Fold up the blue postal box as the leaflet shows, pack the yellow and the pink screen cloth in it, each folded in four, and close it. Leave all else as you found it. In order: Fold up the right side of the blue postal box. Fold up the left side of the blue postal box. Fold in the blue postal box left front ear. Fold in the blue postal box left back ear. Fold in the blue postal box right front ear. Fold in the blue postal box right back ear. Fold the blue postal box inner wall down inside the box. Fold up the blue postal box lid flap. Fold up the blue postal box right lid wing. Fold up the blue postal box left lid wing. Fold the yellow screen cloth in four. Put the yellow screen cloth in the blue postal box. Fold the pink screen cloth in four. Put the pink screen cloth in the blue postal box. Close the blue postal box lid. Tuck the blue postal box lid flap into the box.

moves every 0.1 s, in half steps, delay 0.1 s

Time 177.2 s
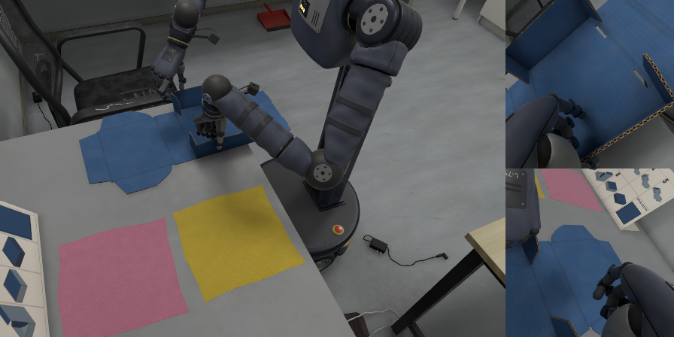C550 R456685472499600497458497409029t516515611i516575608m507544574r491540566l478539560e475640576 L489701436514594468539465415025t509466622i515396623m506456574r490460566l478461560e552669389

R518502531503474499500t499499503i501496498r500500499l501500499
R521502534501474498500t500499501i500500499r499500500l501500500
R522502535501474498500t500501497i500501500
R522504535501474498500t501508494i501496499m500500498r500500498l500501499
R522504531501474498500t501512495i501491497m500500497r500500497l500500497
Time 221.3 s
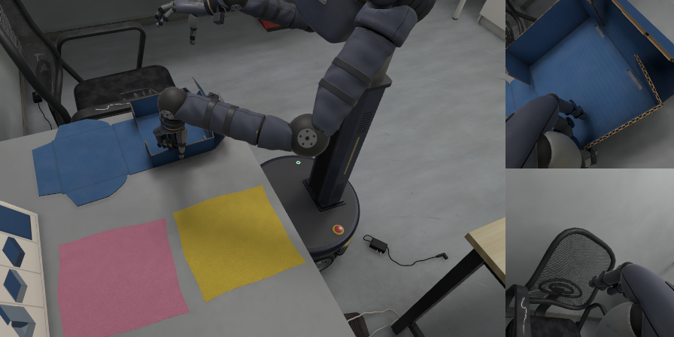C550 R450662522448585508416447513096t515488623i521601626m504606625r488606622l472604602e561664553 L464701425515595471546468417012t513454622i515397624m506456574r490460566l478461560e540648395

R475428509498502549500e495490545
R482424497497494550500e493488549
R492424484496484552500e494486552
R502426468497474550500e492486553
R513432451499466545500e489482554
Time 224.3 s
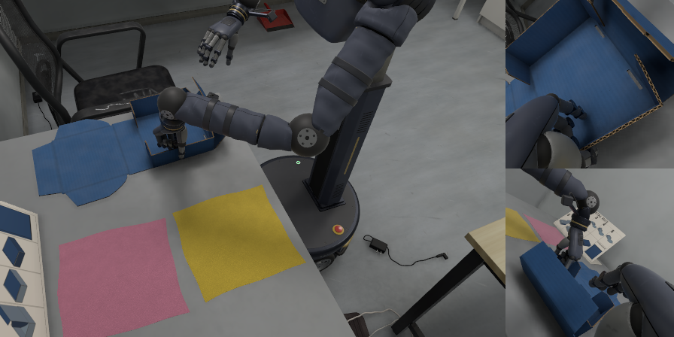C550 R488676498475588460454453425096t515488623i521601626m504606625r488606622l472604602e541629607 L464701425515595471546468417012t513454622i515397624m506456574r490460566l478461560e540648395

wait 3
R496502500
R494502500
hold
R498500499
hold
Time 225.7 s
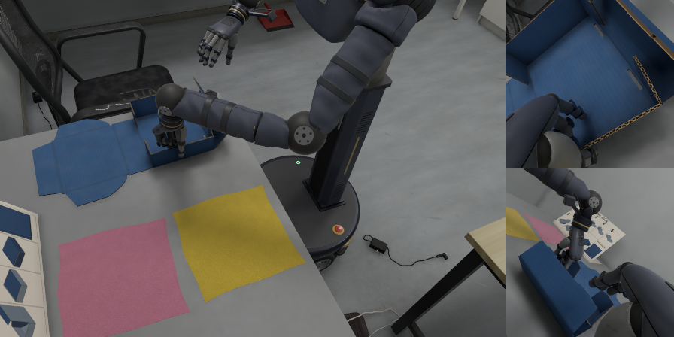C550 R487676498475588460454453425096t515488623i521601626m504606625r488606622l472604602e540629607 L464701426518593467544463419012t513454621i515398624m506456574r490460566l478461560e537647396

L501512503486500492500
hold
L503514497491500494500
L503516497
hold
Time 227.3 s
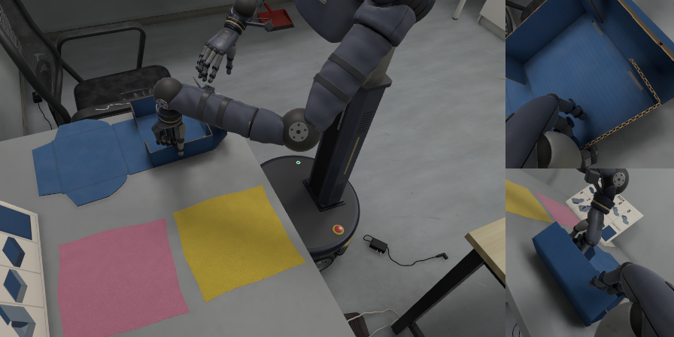C550 R486686493483595474450469419096t515488623i521601626m504606625r488606622l472604602e532638601 L463700426519591463544458420012t513454622i515398624m506456574r490460566l478461560e535646397

R463504489501486498500
R460498488501486498500
R460494488501488498500
R460494488501488498500r499501500
R461496489503486499500
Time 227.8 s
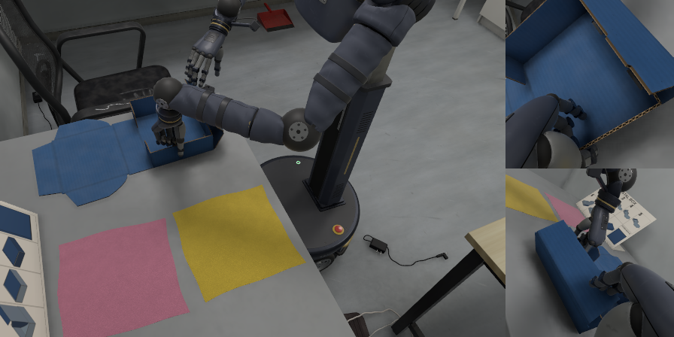C550 R477685491487596473459470414096t515488623i521601626m504606625r488606622l472604602e514634600 L463700426519591463544458420012t513454622i515398624m506456574r490460566l478461560e535646397

R464500488501486498500
R464504488500486500500
R464508488500486500500
R464510488501486498500
R468510489503486499500
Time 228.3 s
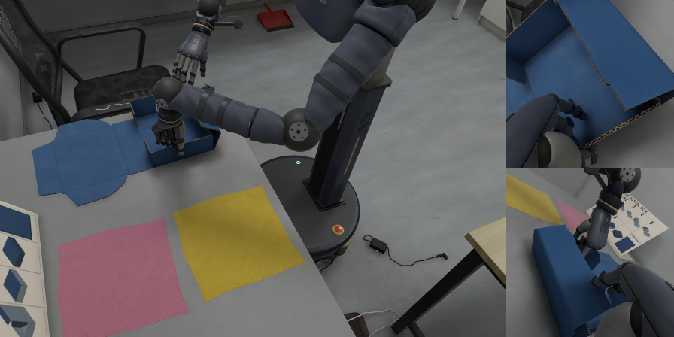C550 R467686488491596473471471409096t515488623i521601626m504606625r487607622l472604602e500629596 L463700426519591463544458420012t513454622i515398624m506456574r490460566l478461560e535646397

R471510491503486499500m500500501
R477510493501486498500
R481510492500484500500i500505498
R483510493500486500500i500506498
R487508495498486499500i500507498
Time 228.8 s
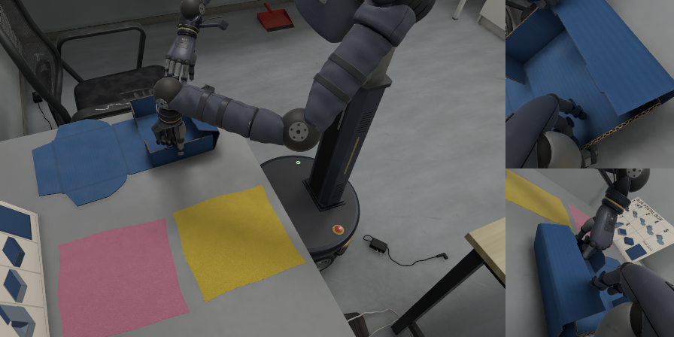C550 R461689485495596473484472405096t515488623i521602626m504606626r487607622l472604602e491625592 L463700426519591463544458420012t513454622i515398624m506456574r490460566l478461560e535646397

R489508495498486499500i500506498e481494488
R489508495500486500500i500503499e484498487
R490508494500486500500m500500499e491506485
R488508493498484499500e493510484
R488510493498484499500
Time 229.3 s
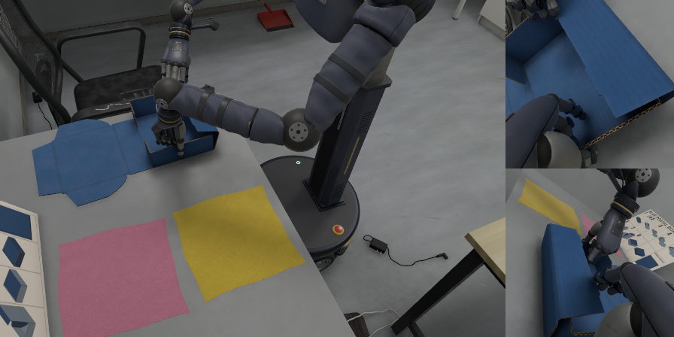C550 R459690484499596471497471404096t515488623i521608623m504606625r487607622l472604602e488625588 L463700426519591463544458420012t513454622i515398624m506456574r490460566l478461560e535646397

R488510493500486500500i500499500
R488510493500486500500i500498501
R488508493498486499500
R490508492498486499500
R493508491500488500500i500498501
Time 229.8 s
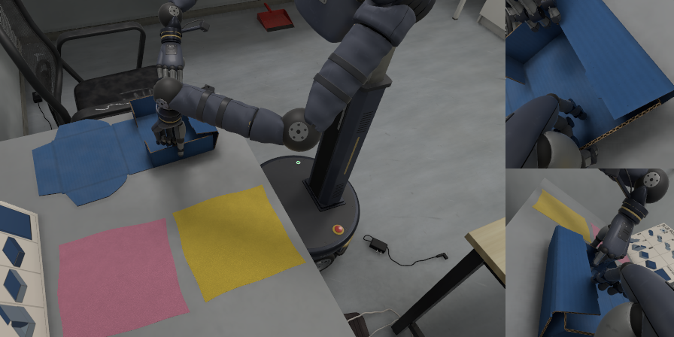C550 R456692482504595470511469405096t515488623i521607624m504606625r487607622l472604602e486629583 L463700426519591463544458420012t513454622i515398624m506456574r490460566l478461560e535646397

R496506490500490500500
R501506481500492500500
R507506473
R512506466
R512504464i501499500
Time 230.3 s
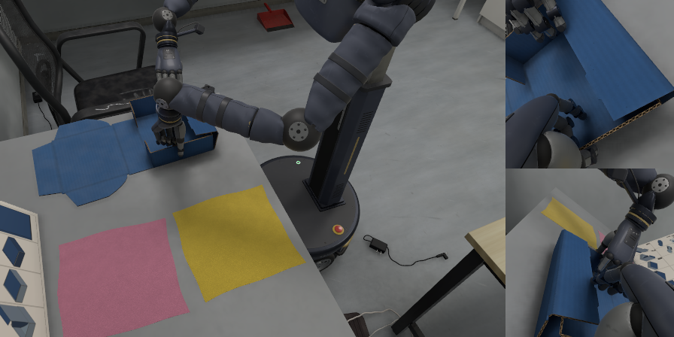C550 R458693476506595469518469407096t515488623i521606624m504606625r487607622l472604602e484632578 L463700426519591463544458420012t513454622i515398624m506456574r490460566l478461560e535646397

R509504471
R506502481502498501500
R502502490
Rt501500500i500505498
Ri500506498
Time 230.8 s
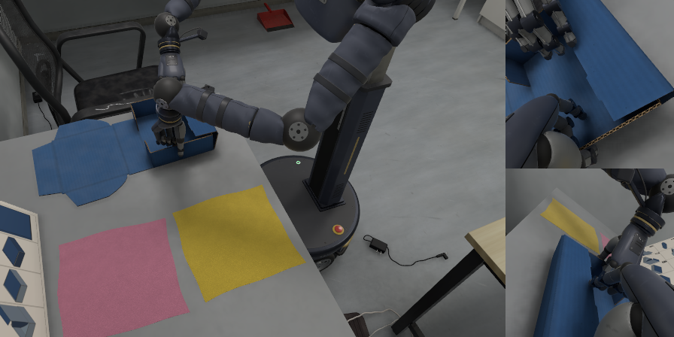C550 R459693472506595470518469407096t515487623i521601626m504606625r487607622l472604602e483633576 L463700426519591463544458420012t513454622i515398624m506456574r490460566l478461560e535646397

Ri500507497
hold
Rt500501500i500505498
hold
hold
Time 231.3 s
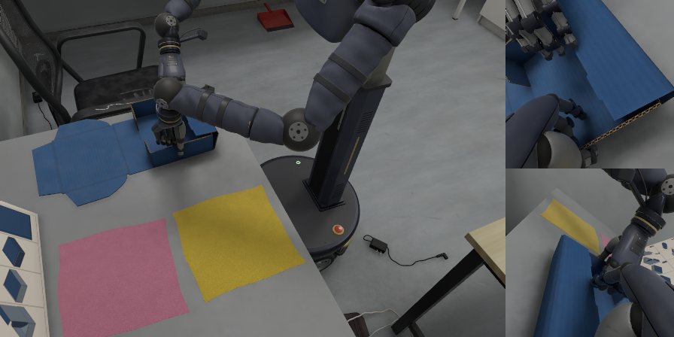C550 R459693472506595470518469407096t515487623i521606624m504606625r487607622l472604602e483633576 L463700426519591463544458420012t513454622i515398624m506456574r490460566l478461560e535646397

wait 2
Rt500501500
Ri500502499
Ri500501499
Rt500502500
hold
Rt500503501
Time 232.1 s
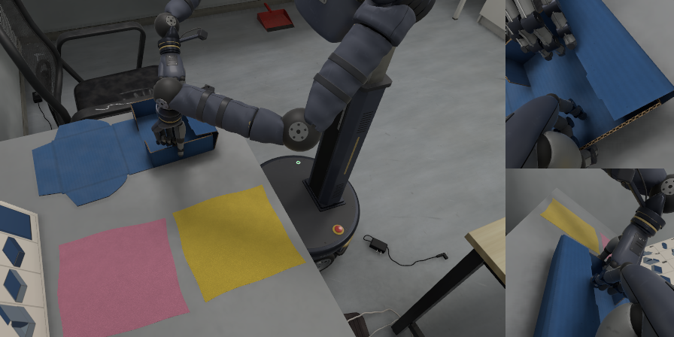C550 R459693472506595470518469407096t515488622i521606624m504606625r487607622l472604602e483633576 L463700426519591463544458420012t513454622i515398624m506456574r490460566l478461560e535646397

Rt501505501i500502499
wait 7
Ri500502499
hold
hold
Ri500503498
hold
Ri500504498
hold
Ri500505497
hold
hold
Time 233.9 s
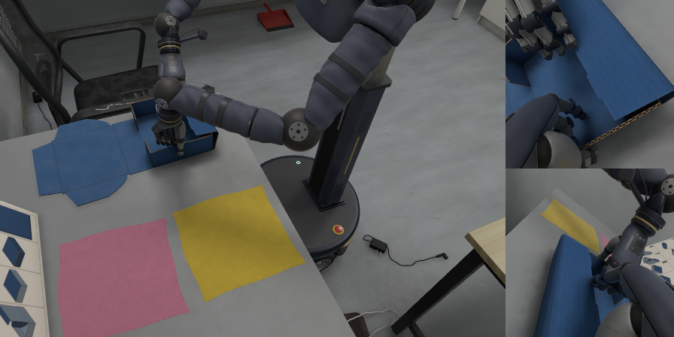C550 R459693472506595470518469407096t515490622i521607624m504606625r487607622l472604602e483633576 L463700426519591463544458420012t513454622i515398624m506456574r490460566l478461560e535646397

hold
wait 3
Ri501505497
hold
hold
hold
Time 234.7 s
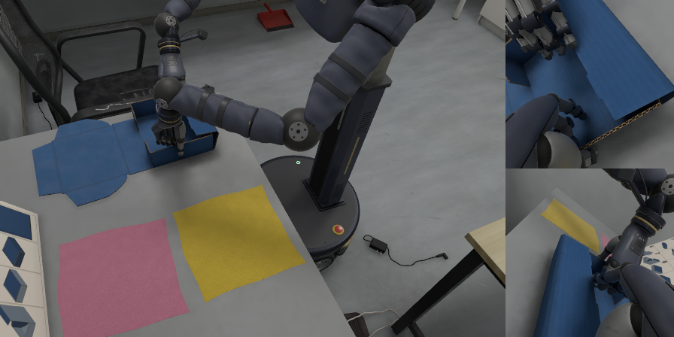C550 R459693472506595470518469407096t515489622i521608623m504606625r487607622l472604602e483633576 L463700426519591463544458420012t513454622i515398624m506456574r490460566l478461560e535646397

hold
hold
Ri500503498
hold
hold
hold
Ri499503498
Rt500503501
hold
hold
hold
hold
Ri500503498
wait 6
Ri501503498
hold
hold
hold
Rt501503501
hold
hold
Ri499504498
hold
R501502498501498498500
R503502499501494498500
R504504500500490500500i500503498
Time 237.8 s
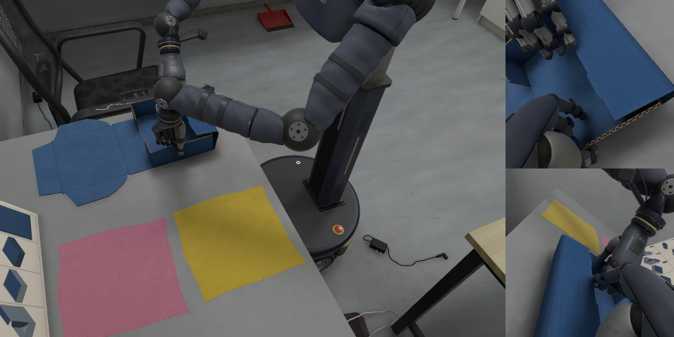C550 R460693472506595470519469407096t515489623i521608623m504606625r487607622l472604602e483633575 L463700426519591463544458420012t513454622i515398624m506456574r490460566l478461560e535646397

R508504501500484500500
R512504503500478500500i501503498
R514504503500476500500
R516504504501476498500e488498487
R516504504501474498500t503502500
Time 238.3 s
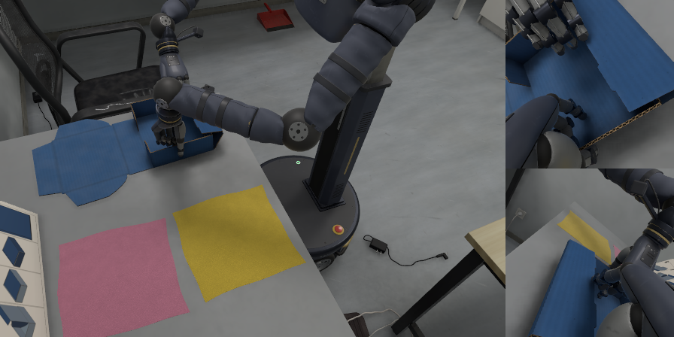C550 R462693473511595471536469412096t514490623i520608623m504606625r487607622l472604602e482633573 L463700426519591463544458420012t513454622i515398624m506456574r490460566l478461560e535646397

R515504506501474498500i502503498
R515504506501474498500
R515504506502474501500t502503501
R514504508502474501500t502503501
R512504507501474498500
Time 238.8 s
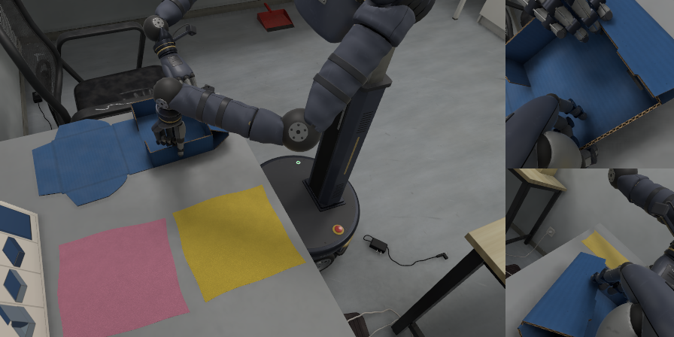C550 R467693475518595475556469423096t516489622i522609623m504606625r487607622l472604602e479634568 L463700426519591463544458420012t513454622i515398624m506456574r490460566l478461560e535646397

R511504509501474498500i500502498
R511502509500476500500i499501499m501500501
R508502507502480501500i499501499
R504502506502484501500
R503504503500488500500i498501499
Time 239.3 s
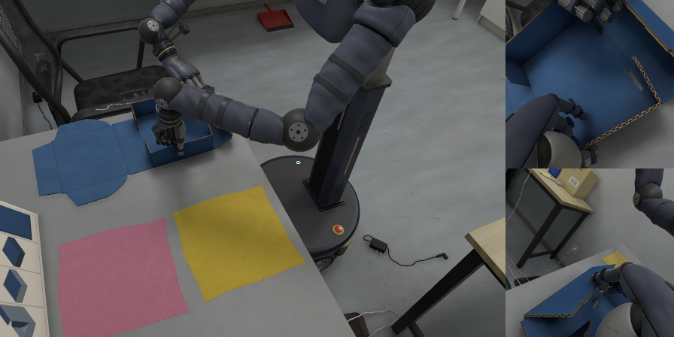C550 R470693478523595480571469437096t517489623i522609623m503607626r487607622l472604602e477633564 L463700426519591463544458420012t513454622i515398624m506456574r490460566l478461560e535646397

Rt500503500i498500499m502499500
Rt499503500
Rm502499500
Rt498503501i498500500
Ri498499500m503499500
hold
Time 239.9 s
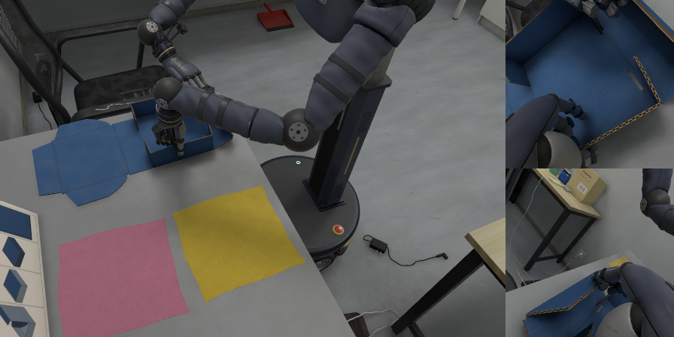C550 R471694478524595480574469440096t516489622i522610623m503606625r487607622l472604602e477634563 L463700426519591463544458420012t513454622i515398624m506456574r490460566l478461560e535646397

R498502499i498498500
hold
Ri498498500
Rt498504501m503500500
hold
Rt500501501i501506498m500510498r499511496l498504498
Rt501500500i502505498m500511497l497503498
Ri503505498m500511497r498511495l496503498
Ri502504498m501511496r498510495l497503498
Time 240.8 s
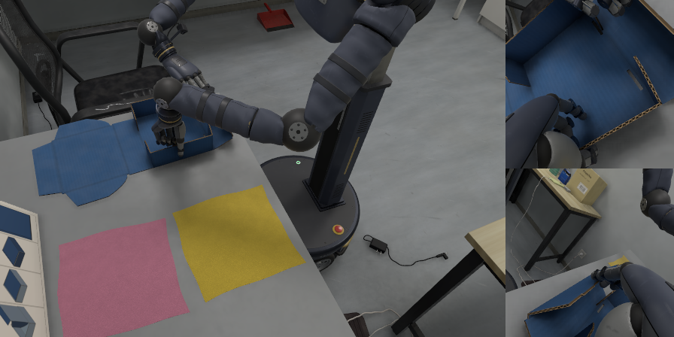C550 R470694478524595480574469440096t517488623i525614621m503615623r486618618l469607600e477634564 L463700426519591463544458420012t513454622i515398624m506456574r490460566l478461560e535646397

Rt499501500i501504498m502511496r498510494l498503497
Ri499504497m503511495r499510494l498503498
Ri497505497m503511495r499510493l498504497
Ri494505497m502511495r499509493l498504496
Ri493505497m502510494r499509492
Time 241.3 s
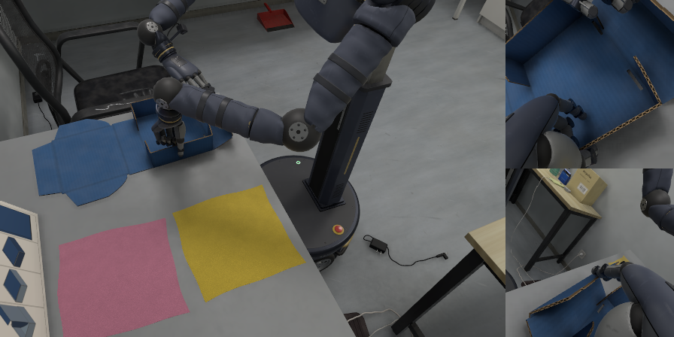C550 R470694479524595480574469440096t516488622i526620617m504627619r483635607l466612597e477634564 L463700426519591463544458420012t513454622i515398624m506456574r490460566l478461560e535646397

Ri493504497m503510494r499508492
Ri494504497m504510494r499507493
hold
Ri501504497m501509494
Ri502504497m501510493
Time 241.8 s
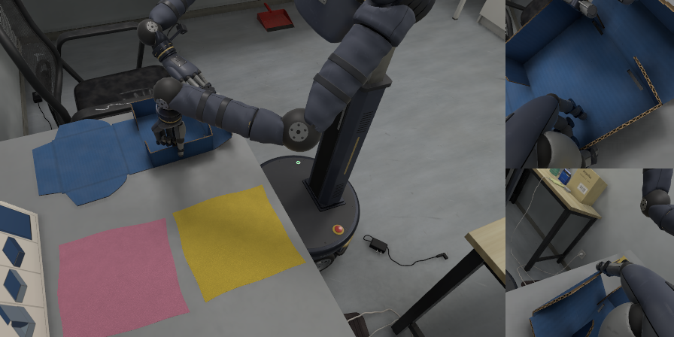C550 R470694479524595480574469440096t516488622i525627613m503634615r482645598l465612597e477634564 L463700426519591463544458420012t513454622i515398624m506456574r490460566l478461560e535646397

Ri502504497m502510493
Ri500504497m503509493
R499500497i497504497m503506495
Ri498504497m500501500
R498500499499500497500i499504497m498499503
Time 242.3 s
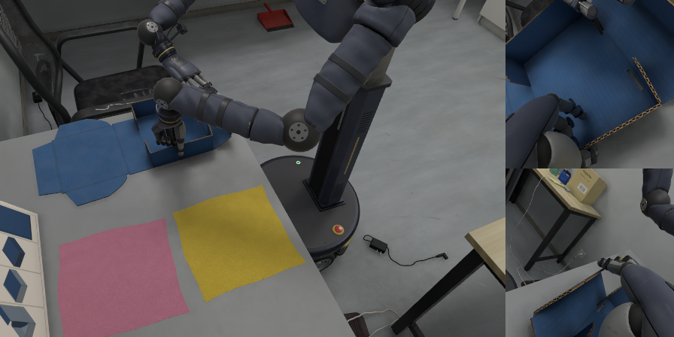C550 R470694478524595480574469440096t516486622i525633608m505646606r482645598l465612597e477634564 L463700426519591463544458420012t513454622i515398624m506456574r490460566l478461560e535646397

Ri501504497
R499500497i501503497m499500501
Ri501503496m499502498
R498500499i501504496m500503498
R497500501499500497500
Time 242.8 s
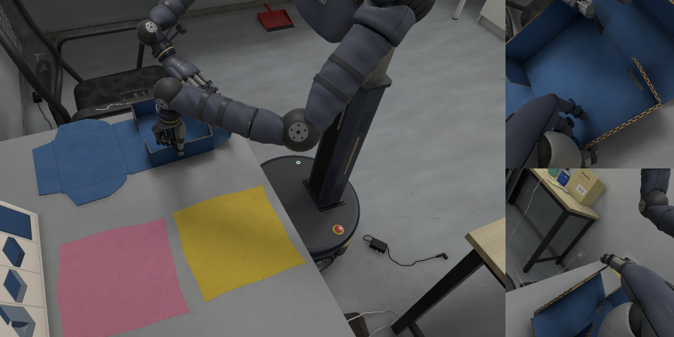C550 R470693479525595480573468440096t516486621i526639602m503647607r482645598l465612597e477634563 L463700426519591463544458420012t513454622i515398624m506456574r490460566l478461560e535646397

R496498500497502497500m500502498
Rm500503498
hold
Rm500502498
R496500500497502497500
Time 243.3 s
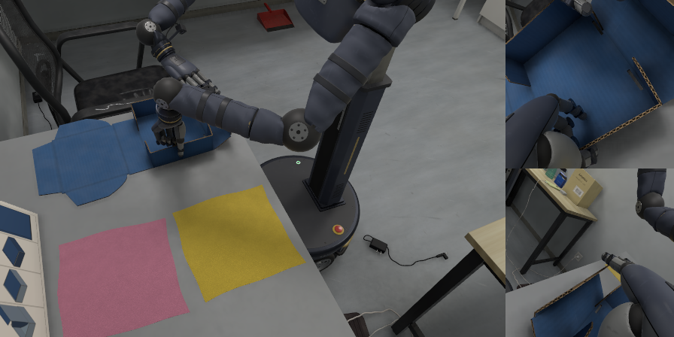C550 R470693479526594478572466440096t516487622i527641601m503652604r482645598l465612597e477634564 L463700426519591463544458420012t513454622i515398624m506456574r490460566l478461560e535646397

R495496502496502494500m500501499
R494496504495504491500m500501499
R491496505493504491500l499503497
R491496507492504493500
R494496509492506493500
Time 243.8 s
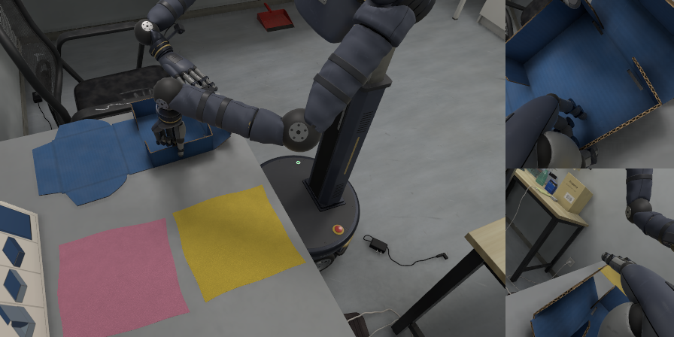C550 R469691480532590471567457440096t516489622i527641601m503653602r482645598l465613596e479635565 L463700426519591463544458420012t513454622i515398624m506456574r490460566l478461560e535646397

R496496509493508491500
R495496511493508491500
R500498511492506493500i500500499
R503500510492506493500i500502498
R511504509496508494500i500503496m501500500
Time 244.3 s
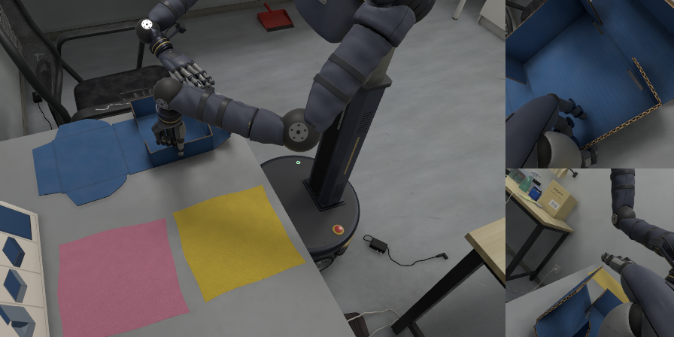C550 R469690482536585462560448439096t516489622i527640602m503653602r482645598l465613596e482637568 L463700426519591463544458420012t513454622i515398624m506456574r490460566l478461560e535646397

R521508511499508497500i500503496
R529510514500508500500i500503496
R531512515500508500500
R527512513500506500500i500503496m500501499
R522510509500504500500i500503496
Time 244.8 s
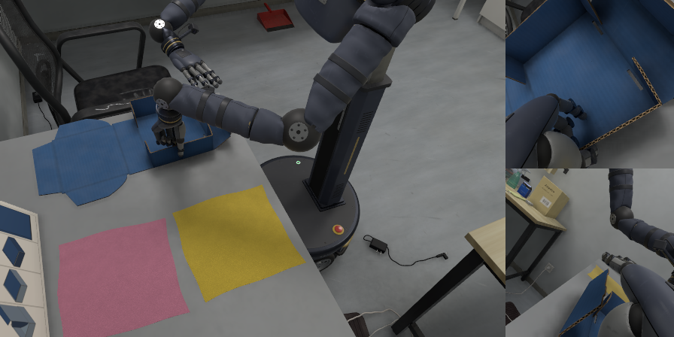C550 R477693486534585460555447435096t516489622i526641600m504653602r482645598l465613596e488637577 L463700426519591463544458420012t513454622i515398624m506456574r490460566l478461560e535646397

R515508506500504500500
R509506506
R503504503
hold
hold
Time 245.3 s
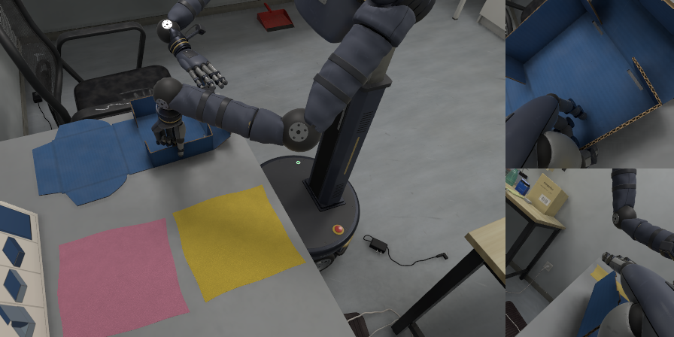C550 R479694487533585459554447434096t516489622i526641600m504654602r482645598l465613596e490637579 L463700426519591463544458420012t513454622i515398624m506456574r490460566l478461560e535646397

Ri500500501l501503497
Ri498492508l499503497
Ri497494506
Ri498492507
Ri500491507
Ri502491507
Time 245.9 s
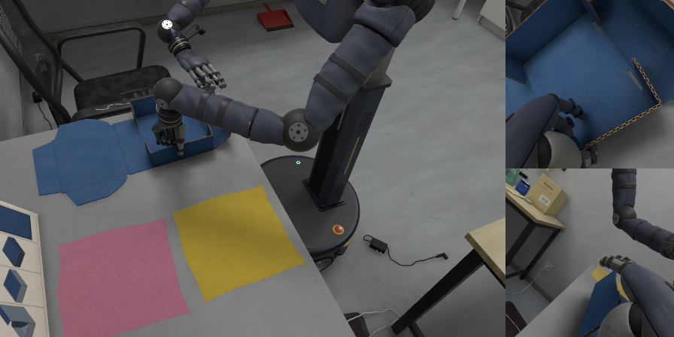C550 R479694487533585459554447434096t516489622i524631610m504654602r482645598l465613596e490637579 L463700426519591463544458420012t513454622i515398624m506456574r490460566l478461560e535646397

Ri501490506
Ri500490506
Ri499490505
Ri499490505
Ri499490504
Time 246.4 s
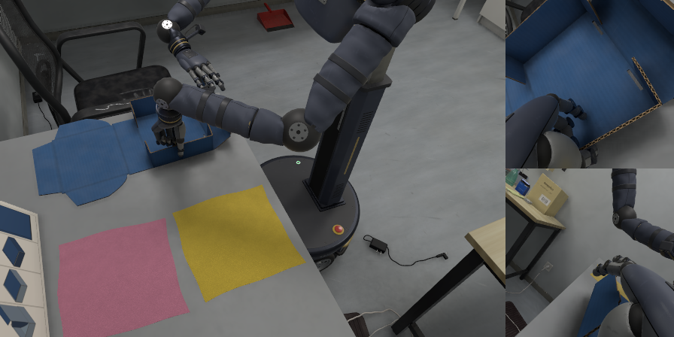C550 R479694487533585459554447434096t516489623i524614619m504654602r482645598l465613596e490637579 L463700426519591463544458420012t513454622i515398624m506456574r490460566l478461560e535646397

Ri499489504
Ri499489503
Ri499489503
Ri500489502
Ri500489502
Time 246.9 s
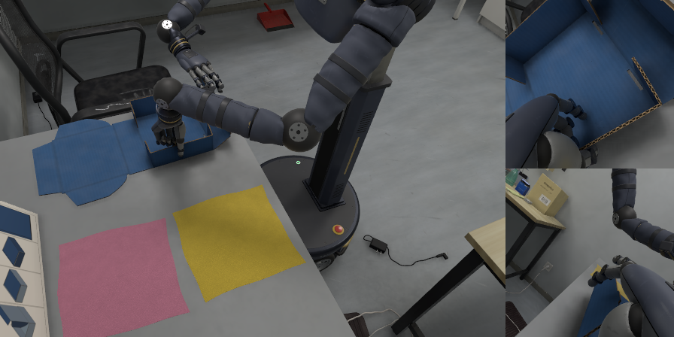C550 R479694487533585459554447434096t516489623i523594625m504654602r482645598l465613596e490637579 L463700426519591463544458420012t513454622i515398624m506456574r490460566l478461560e535646397

Ri499489501
Ri499490501
Ri499490500
Ri500491500
Ri500492500
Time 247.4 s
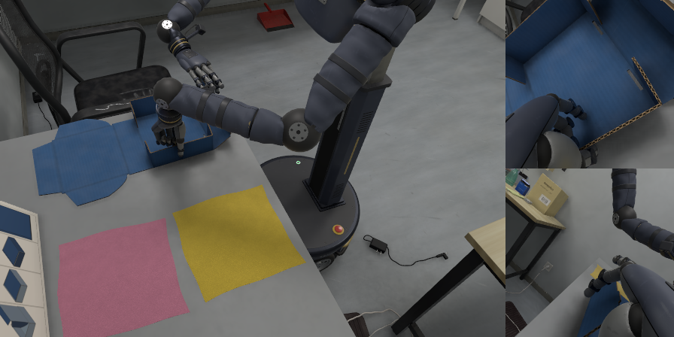C550 R479694487533585459554447434096t516489623i522579626m504654602r482645598l465614596e490637579 L463700426519591463544458420012t513454622i515398624m506456574r490460566l478461560e535646397

R498502499497502501500i500493500
R496502498497504503500i499493500e501496507
R496504500497504503500i499493500e501494507
R496504500496504505500i499493499l499503497
R498504499496504505500i500495499
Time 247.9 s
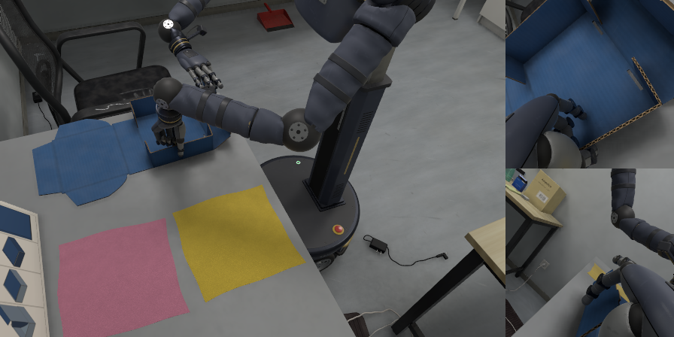C550 R479694487529585456553447434096t516489623i521568626m504654602r482645598l465614595e491637580 L463700426519591463544458420012t513454622i515398624m506456574r490460566l478461560e535646397

R498502499496504505500
R498502499497502503500
R496504498497502503500
R493504497
R493502497499500502500
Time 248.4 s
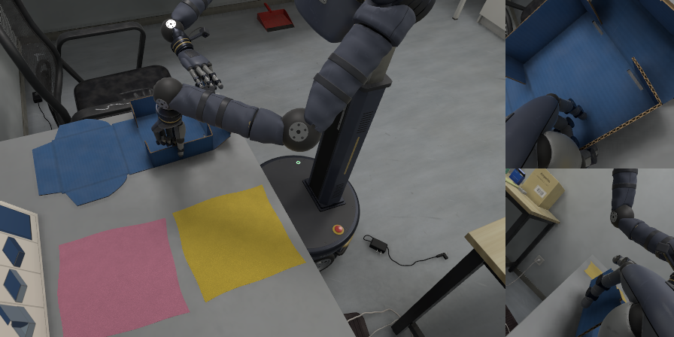C550 R478695487525584452553447434096t516489623i521565625m504654602r482645598l465614595e492637581 L463700426519591463544458420012t513454622i515398624m506456574r490460566l478461560e535646397

R489500495
R485502494499498502500
R483502493497498501500
R481504492497496501500i500499500
R481504492499496502500i499498501
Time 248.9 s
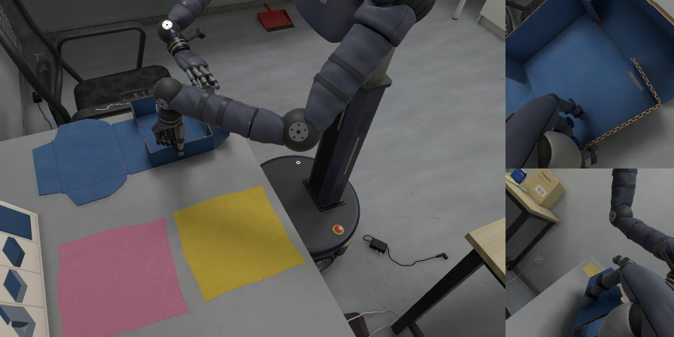C550 R475695485525584452556447437096t516489623i522567626m504654602r482645598l465614595e490638578 L463700426519591463544458420012t513454622i515398624m506456574r490460566l478461560e535646397

R481502492501496503500i499496500l499503497
R480504490504496502500i499494500
R480506490506496502500i499491498
R479508487506496502500i499494499l499503497
R479510487506496502500 L502514496496500494500
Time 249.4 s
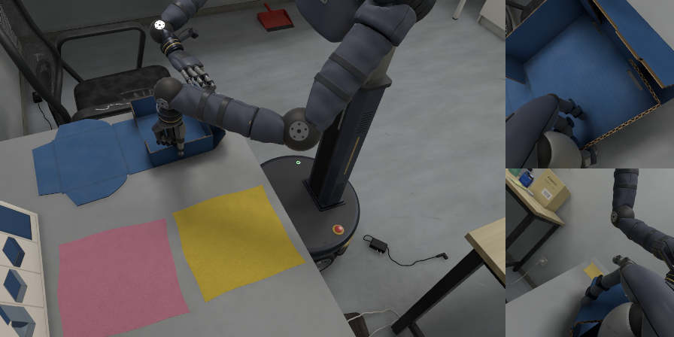C550 R472694484527585454560448439096t516489623i522568627m504654602r482645598l464616594e487638574 L464700426519591463544458421012t513454622i515398624m506456574r490460566l478461560e535646397

R479512487507498503500
R484512487507498503500l499503497 L501516498
R489516485509498504500
R490518481510500502500i499496499l499503497
R493520480510500502500l499503497 L502516496
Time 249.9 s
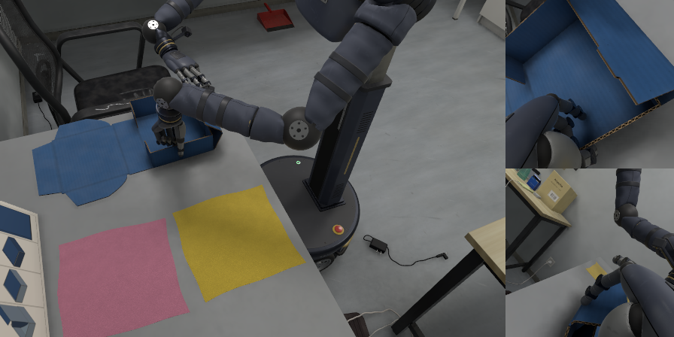C550 R469693482528587459562451439096t516489622i523568626m504654602r482645598l463619591e484637570 L464700426520591463544458421012t512454621i514398624m506456574r490460566l478461560e535646397

R495520476512500503500
R495522474511502505500l499502497
R495524476509502504500l499502497
R493526480510504502500i499499500
R493528480512506503500
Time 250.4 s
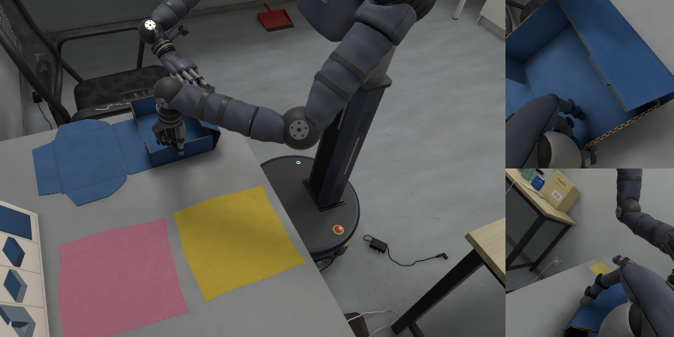C550 R468692480530589465563454437096t516488622i523566625m504654602r482645598l463620589e481637567 L464700426520591462544458421012t512454621i514398624m506456574r490460566l478461560e535646397

R493528480511506505500 L502518496
R494528483509506504500
R496530483507506503500
R495532485
R497532486
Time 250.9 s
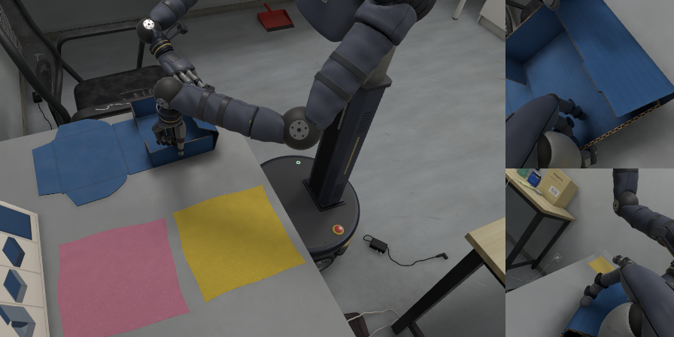C550 R467691479529590468561456434096t516488622i524565624m504654602r482645598l463620589e480636566 L464700426519591463544458421012t512454621i514398624m506456574r490460566l478461560e535646397

hold
hold
R500528489
R499524491
R499520491
R499516493505502504500
